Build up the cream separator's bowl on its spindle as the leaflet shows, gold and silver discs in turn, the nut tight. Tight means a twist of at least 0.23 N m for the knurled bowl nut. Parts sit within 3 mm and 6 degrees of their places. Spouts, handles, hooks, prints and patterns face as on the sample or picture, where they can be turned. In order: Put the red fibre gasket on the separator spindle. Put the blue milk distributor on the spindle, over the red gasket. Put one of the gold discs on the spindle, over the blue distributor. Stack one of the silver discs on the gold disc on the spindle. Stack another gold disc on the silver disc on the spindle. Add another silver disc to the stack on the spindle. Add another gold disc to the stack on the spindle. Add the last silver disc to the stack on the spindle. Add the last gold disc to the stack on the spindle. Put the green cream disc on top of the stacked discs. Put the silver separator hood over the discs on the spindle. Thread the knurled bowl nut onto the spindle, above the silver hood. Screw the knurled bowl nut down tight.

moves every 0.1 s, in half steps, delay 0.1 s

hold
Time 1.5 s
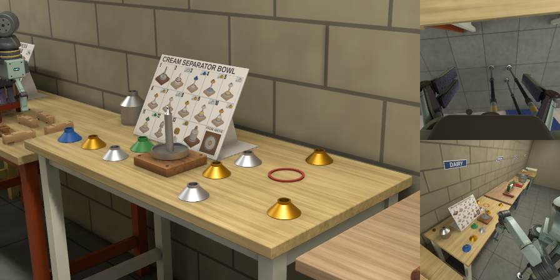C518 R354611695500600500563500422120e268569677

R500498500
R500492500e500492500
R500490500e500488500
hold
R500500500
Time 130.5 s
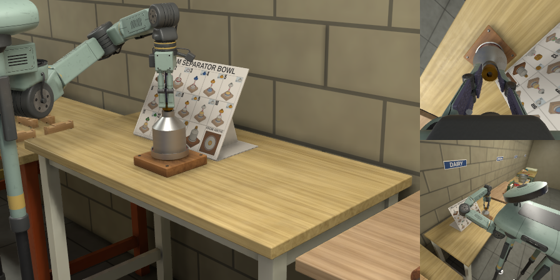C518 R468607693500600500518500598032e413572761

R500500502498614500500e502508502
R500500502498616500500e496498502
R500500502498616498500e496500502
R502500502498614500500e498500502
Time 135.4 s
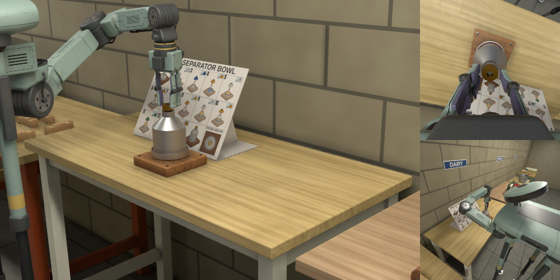C518 R468608694500600500409500541041e409564760

R500500500
R500500500500496500500
R500500500500500500479
hold
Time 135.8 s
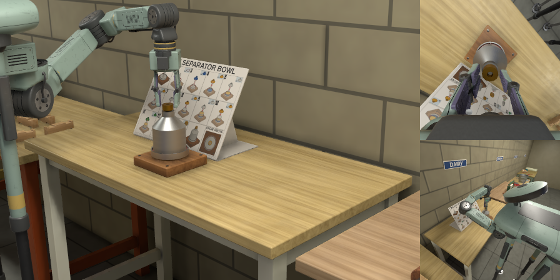C518 R468608693500600500401500511041e408563760

hold
hold
R502500500
hold
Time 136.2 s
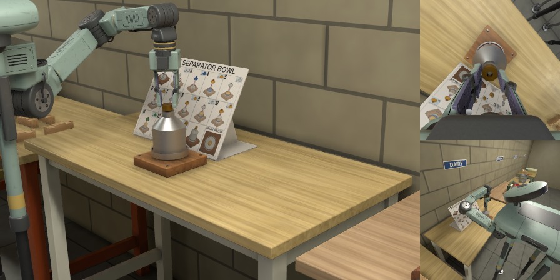C518 R467608693500600499401500511033e408563760

hold
hold
R502500500500508500500
R502500500500546500500
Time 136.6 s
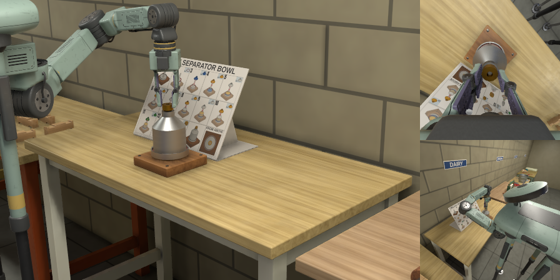C518 R467608693500600499401500511032e408563760

R502500500500588500500
R502500500500612500500
R502500500500614500500e530552505
R502500500500616500500e518528501
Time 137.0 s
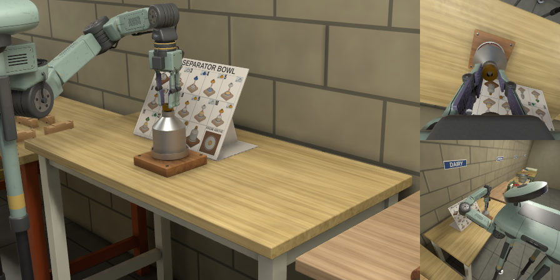C518 R467608693500600499426500567032e413572761

R502500500500614500500e508510500
R500500500500614498500e498498500
R500500500500616498500e496494500
R500500500500616500500e500498500
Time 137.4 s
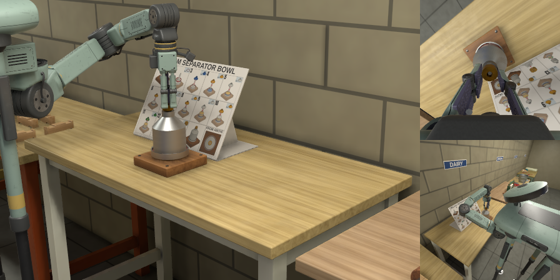C518 R468608693500600500489500599032e414573761

R500500500500616500500e498496500
R500500502500616498500e502508502
R500500502500614498500e498502502
R500500502500614500500e498502502
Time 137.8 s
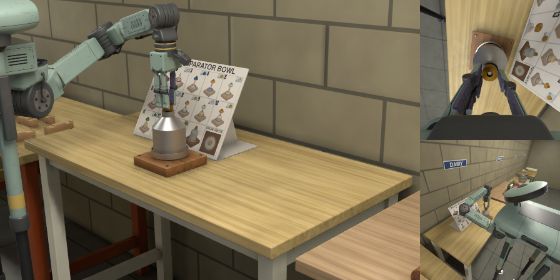C518 R468608693500600500566500575032e414573761

R500500502500616500500e498498500
R500500502500614500500e496496500
R500500502500614500500e498500502
R502500502500614500500e496496502
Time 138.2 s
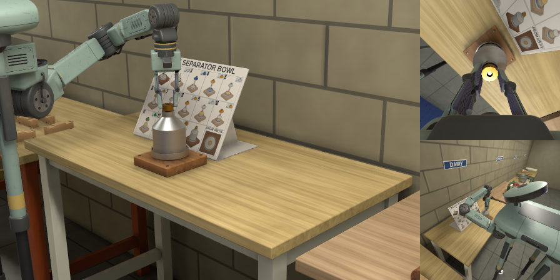C518 R468608693500600500600500492032e414572761

R502500502500616500500e502506502
R502500502498616500500e498502502
R502500502498614500500e500504502
R502502502500614498500e498500502
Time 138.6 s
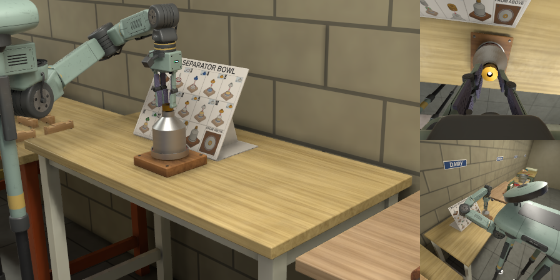C518 R467608693500600500569500428032e414573761

R502500502500614498500e496498502
R502500502498614498500e498504502
R502500502498616498500e504514502
R502500502498616500500e504512502
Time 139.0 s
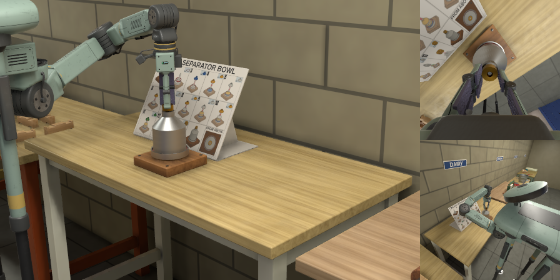C518 R467608693500600500494500400032e414572761

R504500502498608500510
R504500502498570500509
hold
R500500500
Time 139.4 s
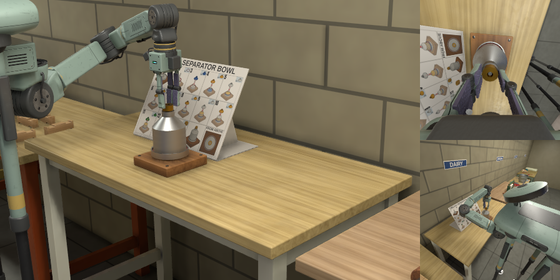C518 R468608693500600500431500428036e416576761

hold
hold
hold
R500500500500454500500e486476501
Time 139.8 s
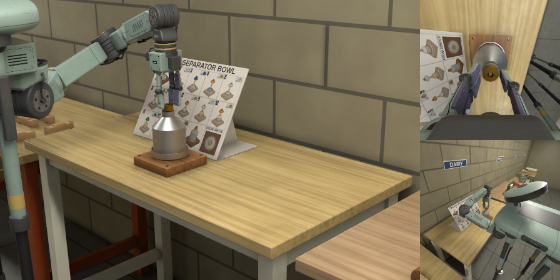C518 R468608693500600500430500429041e416577761

R500500500500408500500
R500500500500386500500
R500500500500384500500
R500500500500386500500
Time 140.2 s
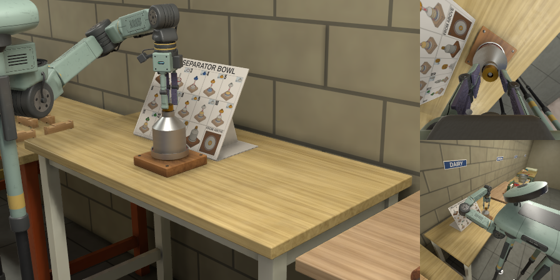C518 R468608693500600500485500401041e412570761

R500500500500386500500e486472495
R500500500500384500500e496494498
R500500500500384500500e502506502
R500500500500386500500e502506502
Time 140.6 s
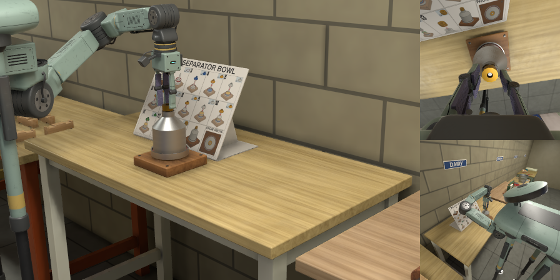C518 R468608693500600500562500421041e409564760

R500498500500384500500e502504502
R500500500500386500500e498496500
R500500500500384500500e500500500
R500500500500384500500e498498500
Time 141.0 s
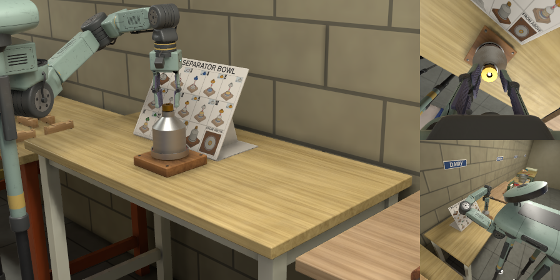C518 R468608693500600500600500493041e409564760

R500500500500386500500e498500500
R500500502500384500500e500500500
R500500500500386500500e498496500
R500500500500384500500e500500500
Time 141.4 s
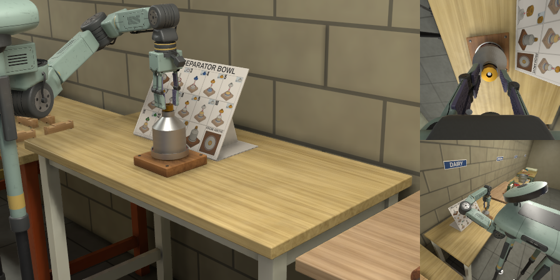C518 R468608694500600500573500568041e409564760

R500500500500384500500e498498500
R500500500500386500500e500500500
R500500500500386500500e504506502
R500500500500384500500e502504500
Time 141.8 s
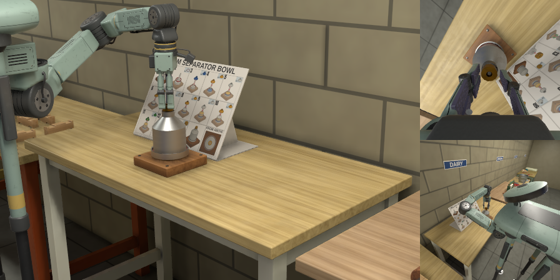C518 R468608694500600500500500600041e409564760

R500500500500384500500e500500500
R500500500500386500500e500500500
R500500500500384500500e498496498
R500500500500384500500e500502500
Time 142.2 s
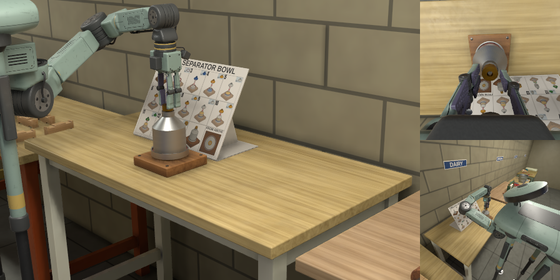C518 R468608693500600500426500567041e409564760

R500498500500394500500e496492498
R500500498500432500500
hold
R500500500500496500500
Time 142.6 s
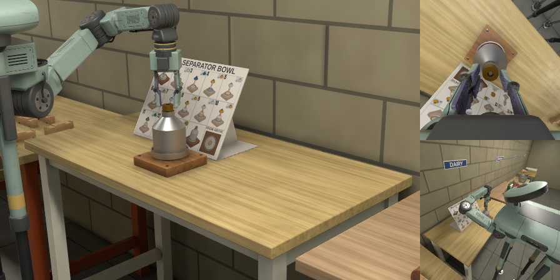C518 R468608693500600500401500512041e408562759

R500500502500500500479
hold
hold
hold
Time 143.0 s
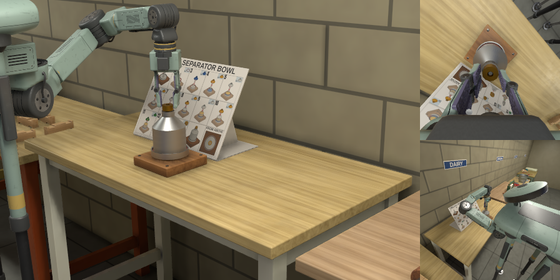C518 R467608694500600500401500512034e408562760

hold
hold
hold
hold
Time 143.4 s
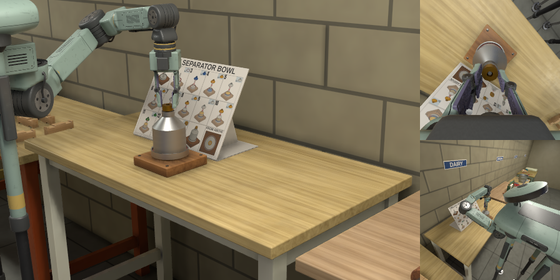C518 R467608694500600500401500512033e408562760

R502500500500508500500
R502500500500546500500
R502500500500588500500
R502502500500610500500e530554509
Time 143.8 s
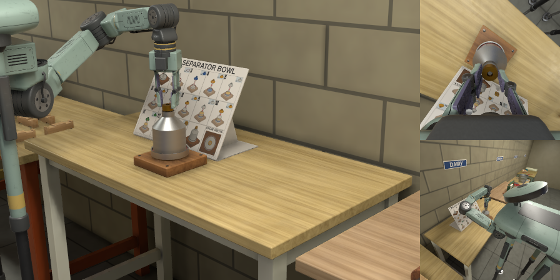C518 R467608694500600500406500533032e409564760

R500502500500614500500
R500502500500616500500e514528503
R500502500500616500500e504510502
R500502500500616500500e500500500
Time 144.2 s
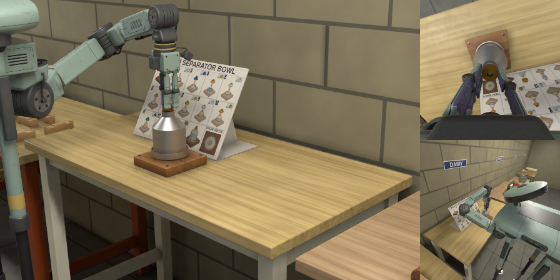C518 R468608693500600500460500591032e414573761

R500502500500616500500e496496500
R500502502500614500500e498500500
R500502502500614500500e496496500
R500502502500616500500e504508502
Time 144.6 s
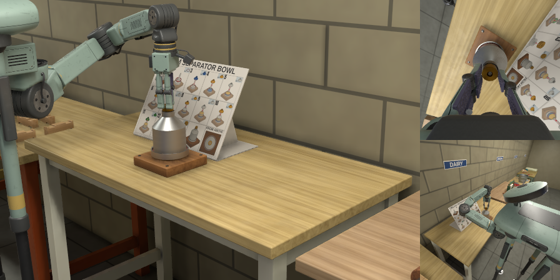C518 R468608693500600500539500592032e413572761

R500502502500616500500e500502502
R500502502500614500500e500502500
R500502502500616500500e498498500
R500502504500614500500e498496500
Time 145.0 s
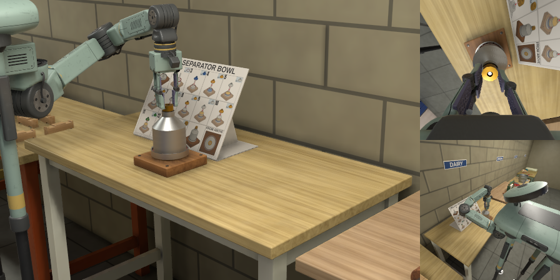C518 R468608693500600500595500533032e414573761

R502502504500616500500e500502502
R502502504500616500500e500502500
R502502504500614500500e504508500
R502502504500616500500e498498500
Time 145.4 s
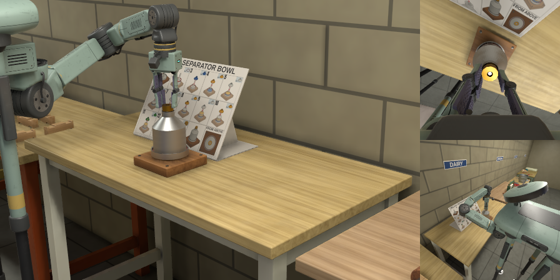C518 R467608693500600500588500452032e414573761

R502502502500616500500e498500502
R504502502500616500500e498496500
R504502502500614498500e496496500
R504502502500614498500e498502502
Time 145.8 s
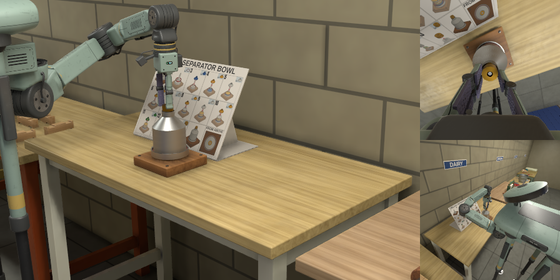C518 R467608693500600500525500403032e414573761

R504502502500616498500
R504502502500614498500e506514502
R504502502498608500510e504510502
R504502500498570500509
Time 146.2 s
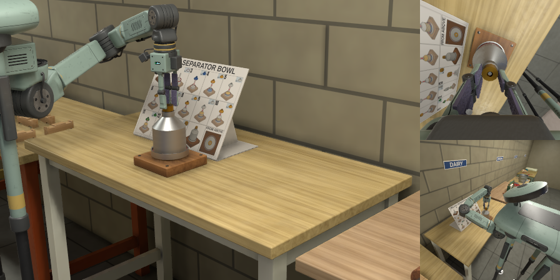C518 R467608693500600500445500416032e415575761

R502500500500526498500
hold
hold
hold
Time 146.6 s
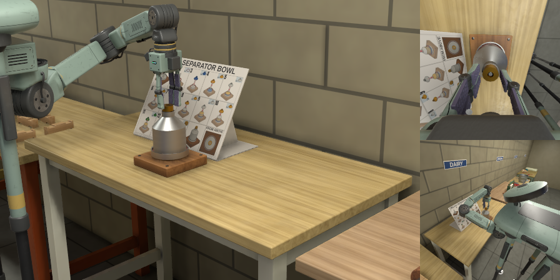C518 R468608693500600500429500430041e415576761

hold
R500500500500456500500
R500500500500414500500
R500500500500392500500
R500500500498392500500
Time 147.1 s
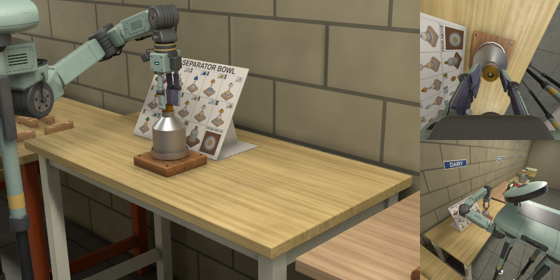C518 R468609693500600500453500412041e413572761

R500500500498390500500
R500500500500392500500e488476495
R500500500500390500500e492486496
R502500500500390500500e498498500
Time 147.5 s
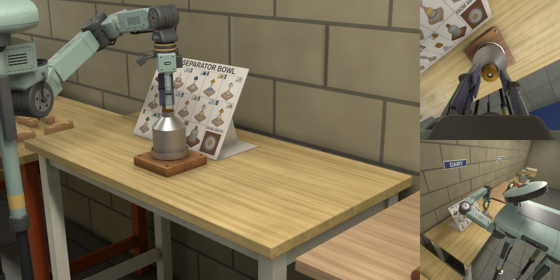C518 R468609693500600500528500404041e409565760

R500500500500392500500e502502500
R500500500498390500500e500500500
R500500500498392500500e500504502
R500500500500392500500e500500500
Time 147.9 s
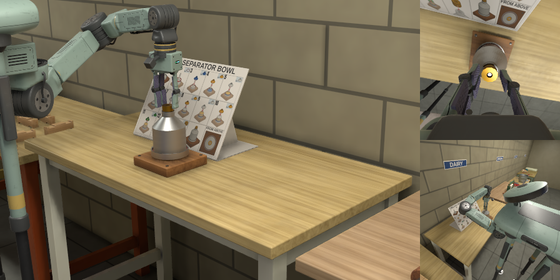C518 R468609693500600500588500452041e409564760

R500500500500390500500e502502500
R500500500500390500500e502504500
R500500500500390500500e500500500
R500500500500392500500e504504500
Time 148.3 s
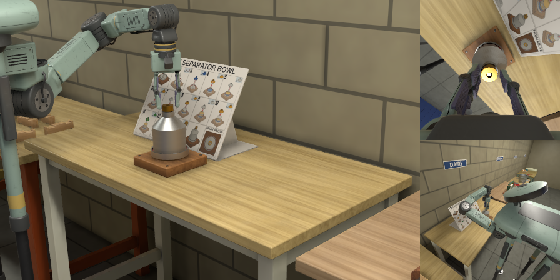C518 R468609693500600500596500527041e409565760

R500498500500392500500e496492498
R500500500500392500500e498498500
R500500502500390500500e498496500
R500500500500390500500e500502502
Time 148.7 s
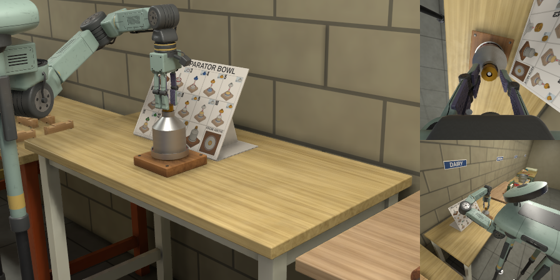C518 R468608693500600500550500587041e409564760

R500500500500390500500e500502500
R500500500500390500500e498500500
R500500500500392500500e502504502
R500500500500398500500e498496500
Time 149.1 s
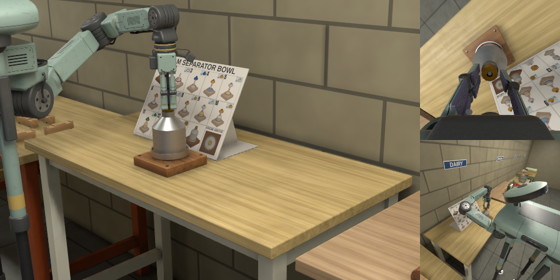C518 R468609694500600500474500597041e409564760

R500500498498436500500
hold
hold
R500500502500500500479
